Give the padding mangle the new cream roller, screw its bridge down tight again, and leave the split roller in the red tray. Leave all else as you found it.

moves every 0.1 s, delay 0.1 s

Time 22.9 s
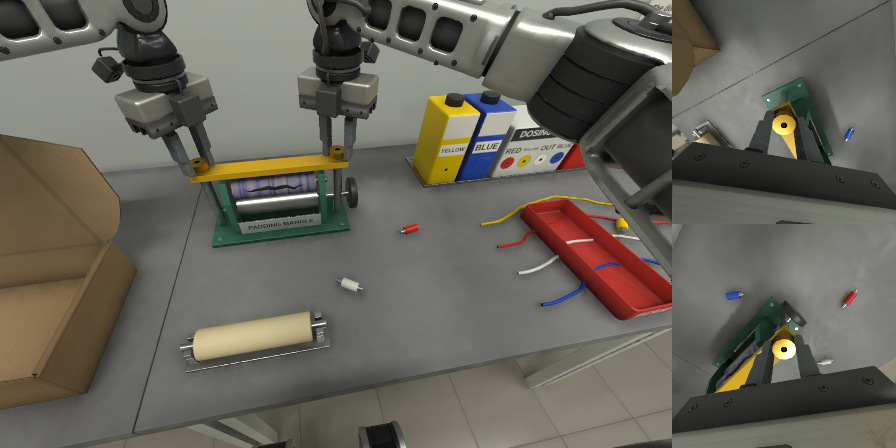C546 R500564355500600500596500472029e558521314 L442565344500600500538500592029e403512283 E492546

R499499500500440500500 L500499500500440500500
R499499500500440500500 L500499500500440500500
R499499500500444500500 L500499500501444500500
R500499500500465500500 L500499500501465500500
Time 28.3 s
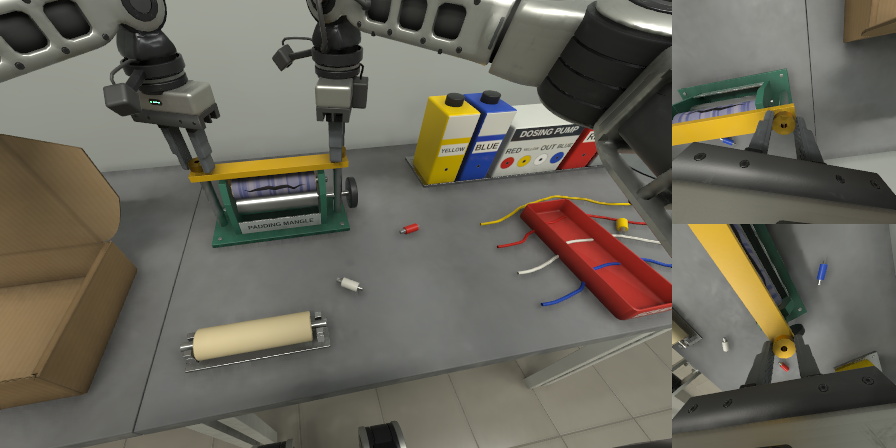C546 R500564355500600500502500600029e558517313 L442564344500600500401500513029e402519285 E492546

R500500501500440500500 L499500500500440500500
R500500501500440501500 L499500500500440500500
R500500501500440501500 L499500500500440500500e500497500
R500500501500440500500 L499500500500440500500
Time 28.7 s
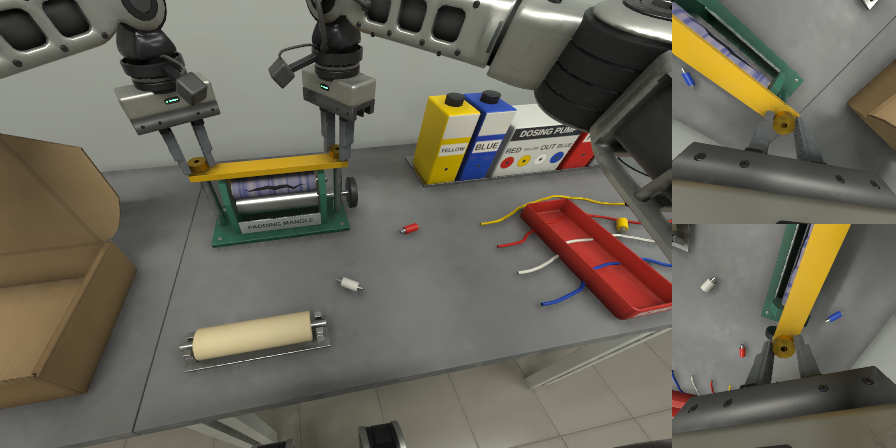C546 R500564354500600500424500565029e558518313 L442564344500600500427500431029e402518285 E492546

R500500501501441500500 L499500500500440500500e500495499
R500500501501441500500 L499500500500440500500
R500500501500440500500 L499500500500440500500
R499500501500440501500 L499500500500440500500e500496499
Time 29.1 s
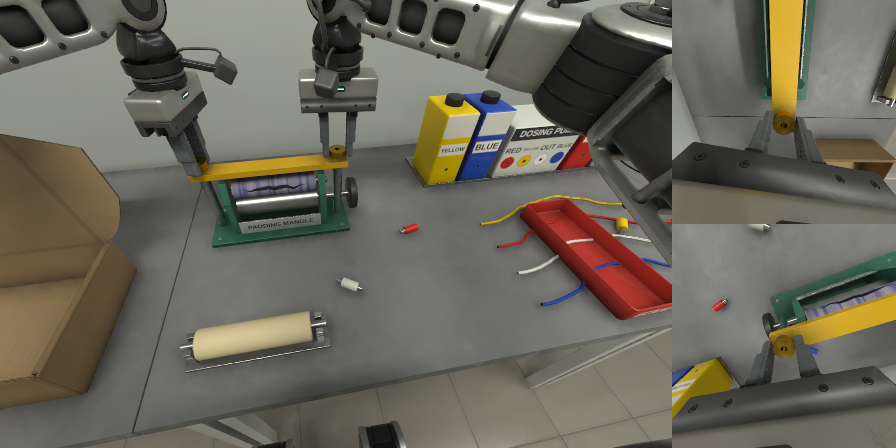C546 R500564354500600500402500482029e558519313 L442564344500600500508500400029e402517284 E492546

R499500501500440501500 L499500500500440500500
R499500501500440501500 L499500500500441500500
R499500501500440501500 L499500500500441500500e500495499
R499500501500440501500 L499500500500440500500
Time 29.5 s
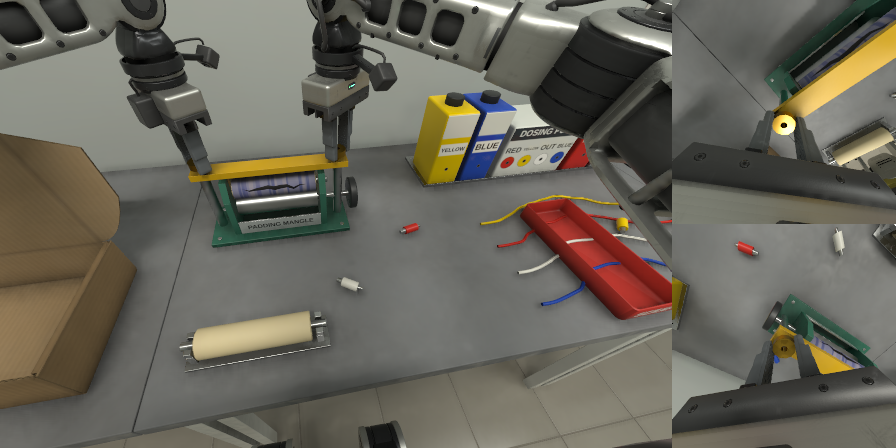C546 R500564354500600500453500412029e558520314 L442564344500600500582500443029e402516284 E492546

R499500501500440501500 L499500500500440500500
R499500501500440501500 L499500500500440500500e500496499
R499500500500440501500 L500500500500440500500
R499500500500440500500 L500500500500440500500e501494499
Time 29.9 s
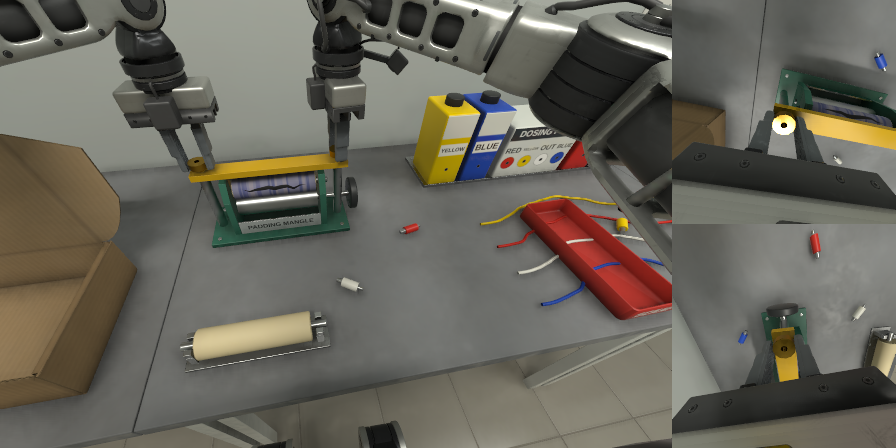C546 R500564355500600500539500408029e558520314 L442564344500600500596500528029e403514284 E492546

R499500500500440500500 L500500500500440500500
R499500500500440500500 L500500500500440500500
R499500500500440500500 L500500500500440500500e501494499
R499500500500440500500 L500500500500440500500
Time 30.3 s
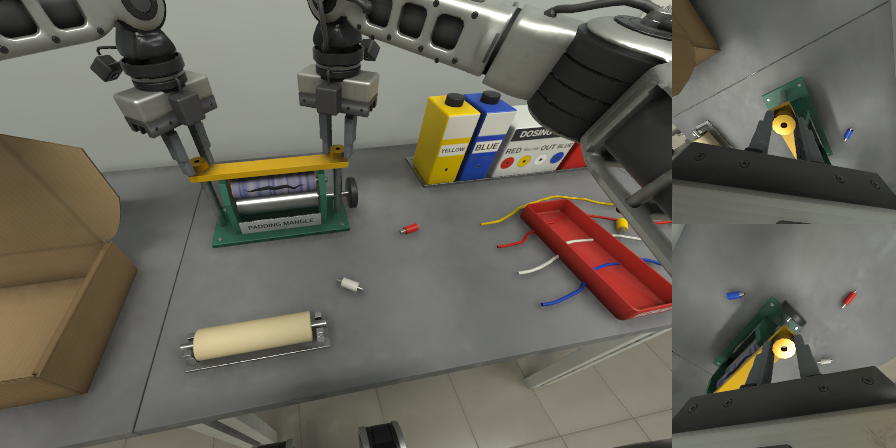C546 R500564355500600500596500472029e558521314 L442564344500600500538500592029e403512283 E492546

R499500500500440500500 L500500500500440500500
R500500500500440500500 L500500500500441500500e502494499
R500500500500454500500 L500500500500454500500
R500500500500477500500 L500500500500477500500
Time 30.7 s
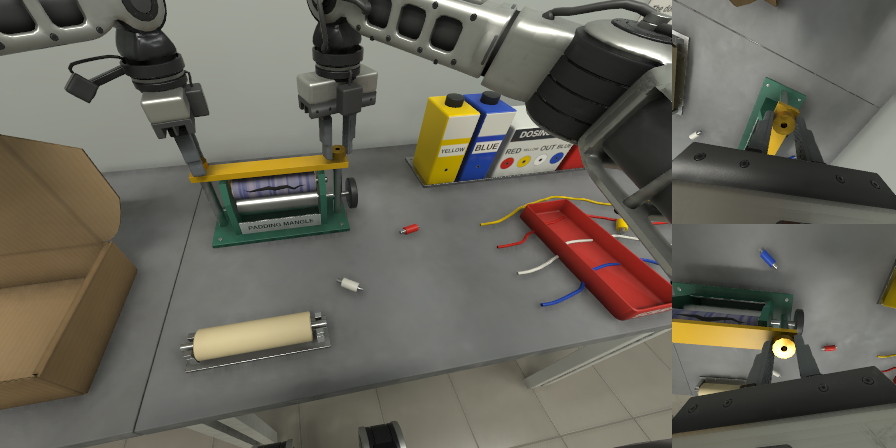C546 R500564355500600500582500558029e558521314 L442564344500600500452500588029e403510283 E492546

hold
hold
L500500500500500500500
hold
R500501500
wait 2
R500501500500500500512 L500500500500500500512
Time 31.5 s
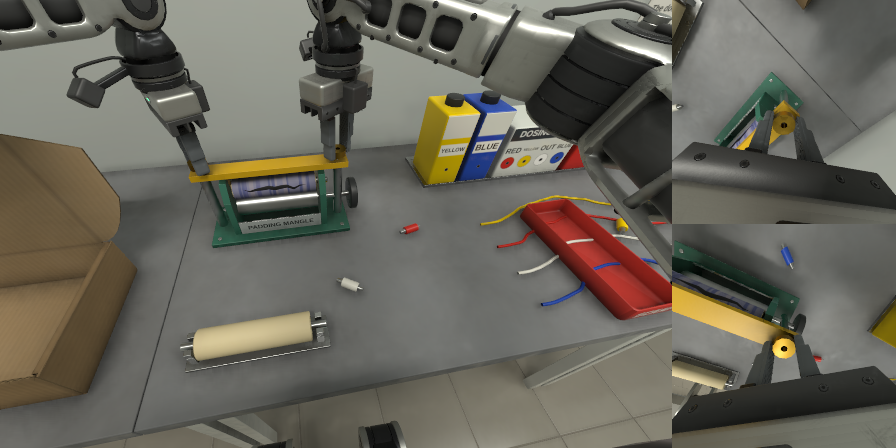C546 R500564355500600500569500573029e558521314 L442564344500600500435500576029e404509283 E492546

hold
hold
hold
hold
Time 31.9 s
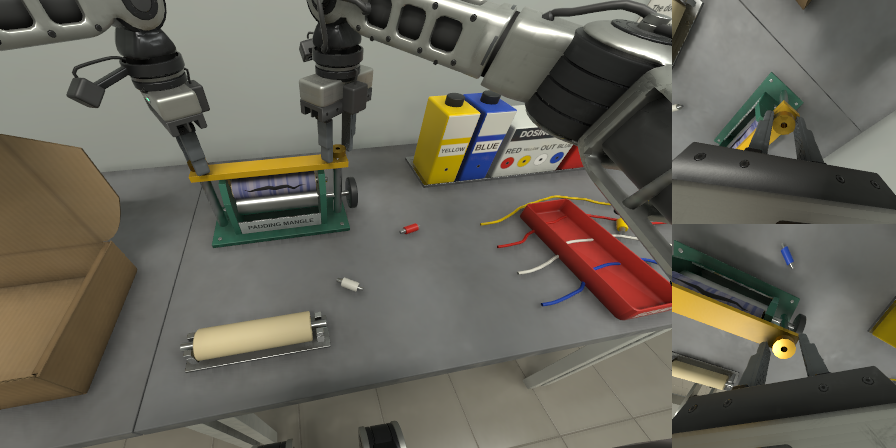C546 R500564355500600500568500573041e558521314 L442564344500600500435500576029e404509283 E492546

hold
R500500500500514500500 L500500500500513500500
R500500500500537500500 L500500500500537500500
R500500500500553500500 L500500500500554500500e499504501
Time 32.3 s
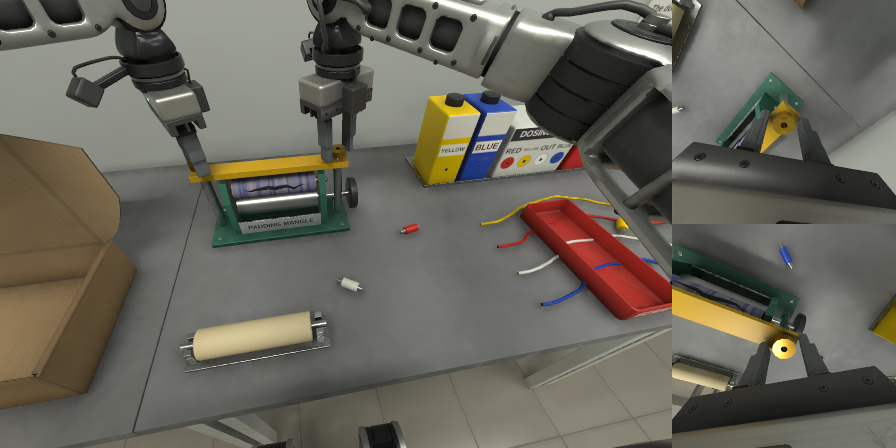C546 R500564355500600500574500567041e558521314 L442564344500600500441500581041e403509283 E492546

R500500500500559500500 L500500500500559500500
R500500500500560500500 L500500500500560500500
R500500500500560500500 L499501500500560500500e500504502
R500500500500560500500 L500500500500559500500
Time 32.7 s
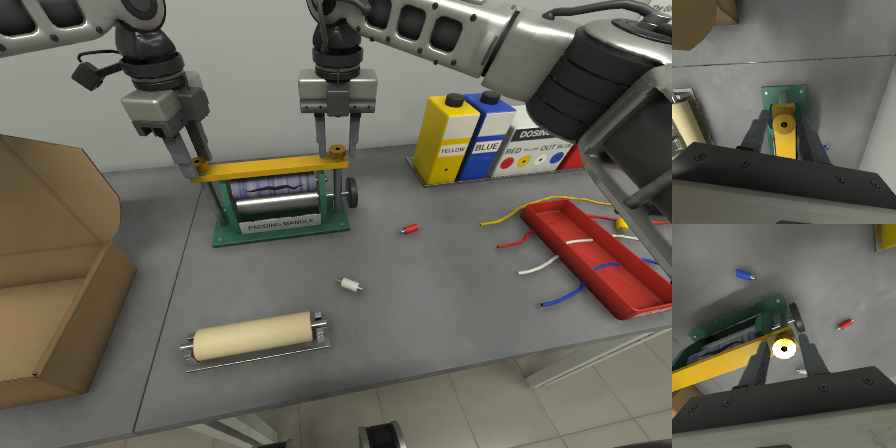C546 R500564355500600500600500490041e558521314 L442564344500600500521500598041e403512283 E492546

R500500500500560500500 L500499500500559500500
R500500500500560500500 L500500500500560500500e500503501
R500500500500559500500 L500501500500560500500
R500500500500559500500 L500500500500560500500
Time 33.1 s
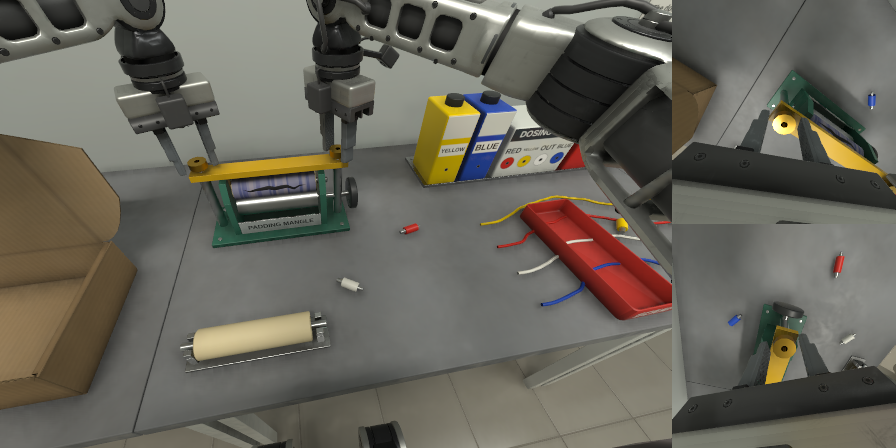C546 R500564355500600500554500416041e558521314 L442564344500600500589500545041e402513283 E492546

R500500500500560500500 L500500500500560501500e500503501
R500500500500560500500 L500500500500559501500
R500500500500560500500 L500500500500560500500
R500500500500560500500e501495499 L500500500500560500500e500504501
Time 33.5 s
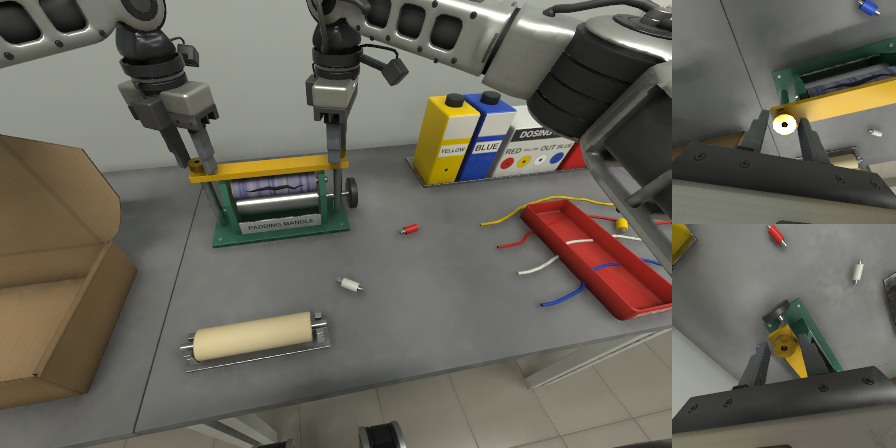C546 R500564355500600500469500405041e558521314 L442564344500600500591500459041e402515284 E492546

R500500500500560500500 L499500500500559500500
R501500500500560500500 L500500500500560500500e500501500
R500500500500559500500 L500500500500560500500
R500500500500559500500 L501500500500560500500
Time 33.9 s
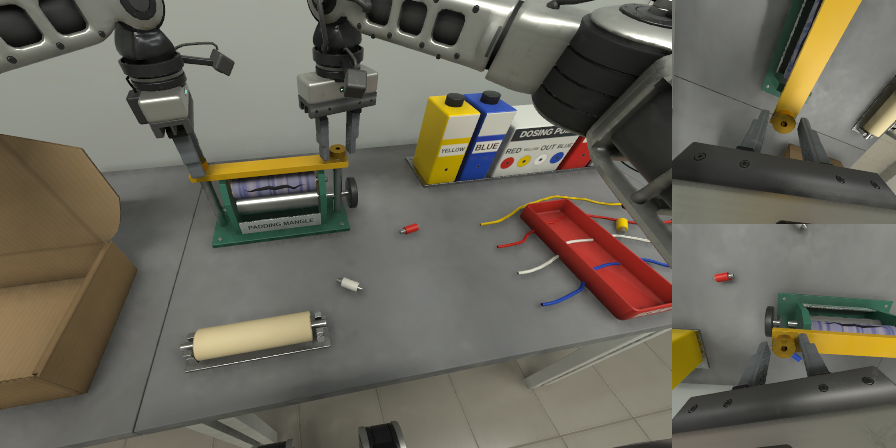C546 R500564355500600500407500464041e558519313 L441564344500600500525500403041e402517284 E492546

R500500500500560500500 L500500500500560500500e500501500
R500500500500560500500 L500500500500559500500
R500500500500560500500 L500500500500559500500
R500500499500560500500 L500501500500560500500
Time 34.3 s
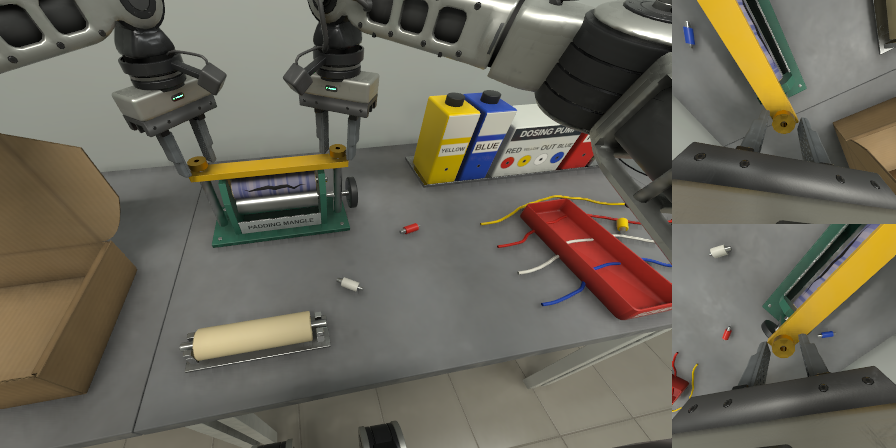C546 R500564355500600500413500550041e558518313 L442564344500600500441500419041e402517284 E492546

R500500500499560500500 L500500501500560500500e500501500
R500500500499559500500 L500500500501560500500
R500500500500559500500 L500500500501560500500
R500500500500546500473 L500500500500546500473
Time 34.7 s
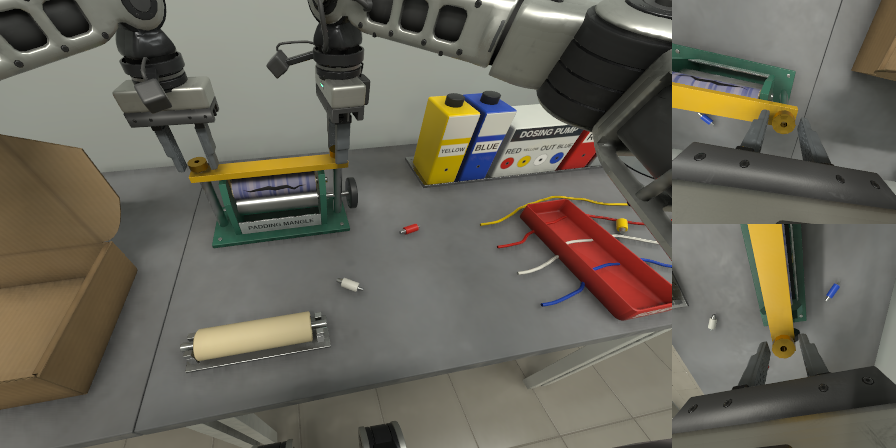C546 R500564355500600500485500599041e558517313 L442564344500600500400500496041e402519284 E492546

R500500500500523500500 L500500500500523500500
L500500500
hold
R500500500500487500500 L500500500500486500500e500496499
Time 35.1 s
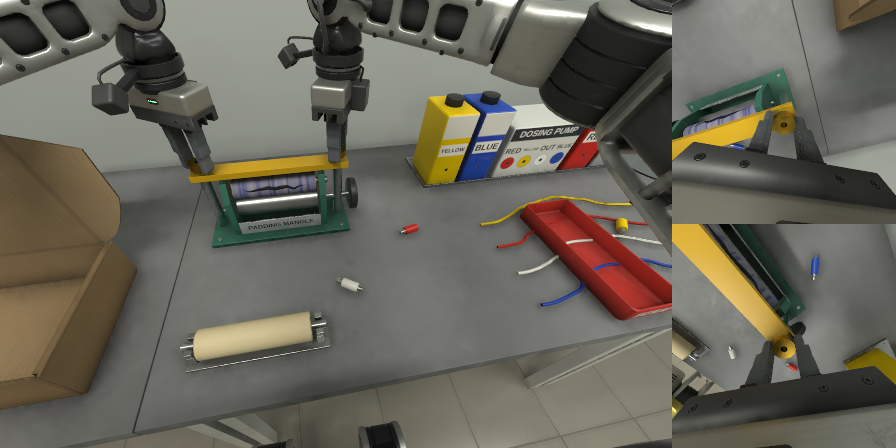C546 R500564355500600500527500596029e559517313 L442564344500600500407500538029e402520285 E492546

R500500500500463500500 L500500500500462500500
R500500500500446500500 L500500500500446500500
R500500500500441500500 L499500500500441500500e501496501
R500500500500440500500 L499500500500440500500
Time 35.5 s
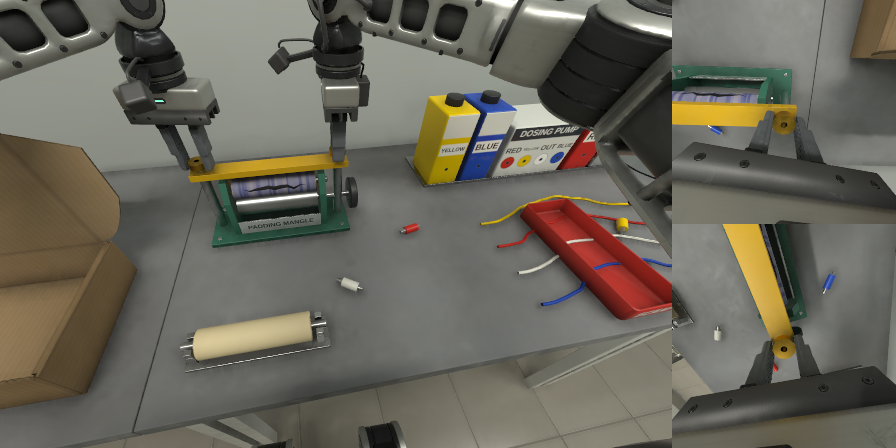C546 R500564354500600500480500598029e558517313 L442564344500600500400500491029e402519284 E492546

R500500500500440500500 L499500500500440500500
R500500500500440500500 L500500500500440500500e501497500
R500500500500440500500 L500500500500440500500
R500500501500441500500 L500500500500441500500
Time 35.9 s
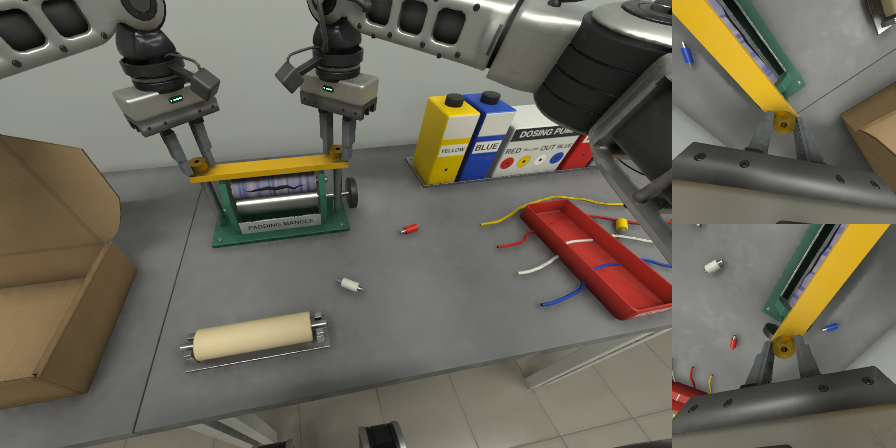C546 R500564354500600500411500546029e558518313 L442564344500600500444500417029e402518284 E492546

R500500501500441500500 L499500500500441500500e500496499
R500500501500440501500 L499500500500440500500
R500500501500440501500 L500500500500440500500
R500500501501440500500 L500500500500440500500e500496499
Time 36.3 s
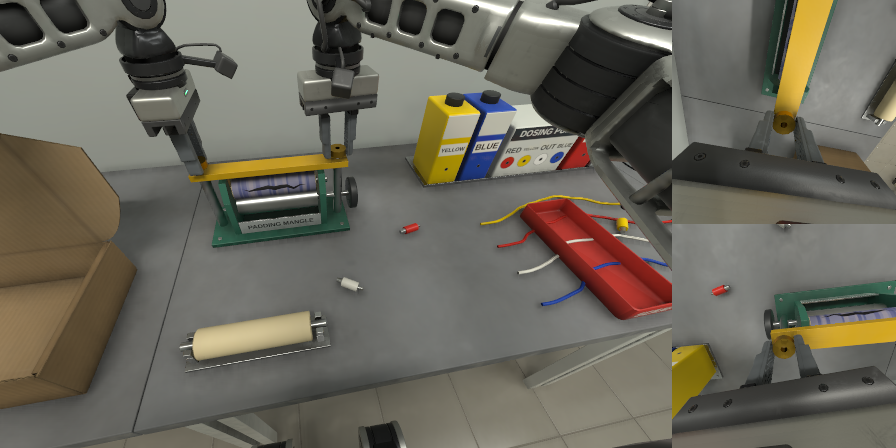C546 R500564354500600499408500460029e558519314 L442564344500600500529500404029e402516284 E492546

R500500500501440501500 L500500500500440500500
R500500500500440501500 L499500500500440500500e500495499
R500500500500440500500 L499500500500440500500
R500500500500440500500 L499500500500440500500
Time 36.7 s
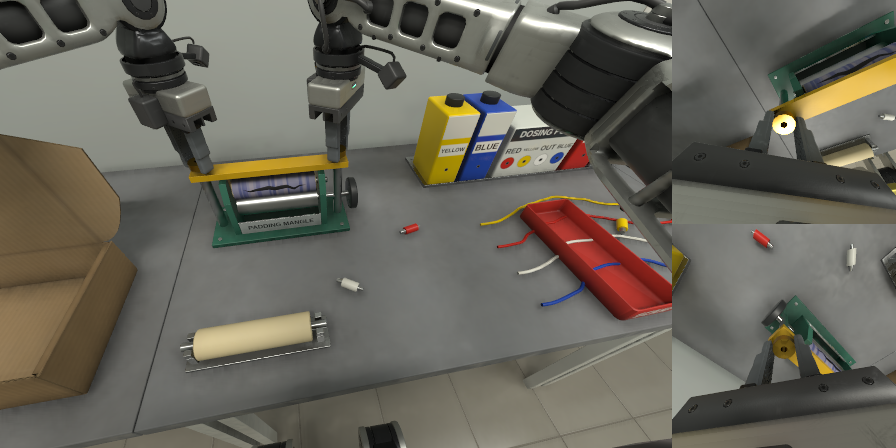C546 R500564354500600500473500404029e559520314 L442564344500600500593500463029e403515284 E492546

R500500500500440500500 L499500500500440500500e500495498
R500500500500440500500 L500500500501440500500
R500500500500440500500 L500500500500440500500
R500500500500441500500 L499500500500440500500e501494499
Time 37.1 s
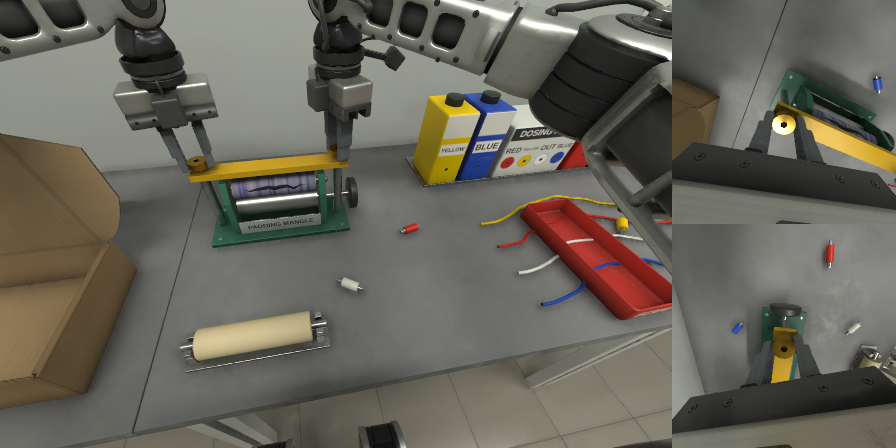C546 R500564355500600500558500419029e558520314 L442564344500600500587500549029e403513284 E492546

R500500500500441500500 L499500500500440500500
R500500500500440500500 L499500500500440500500
R500500500500440500500 L499500500500440500500e501494499
R500500500500440500500 L499500500500440500500
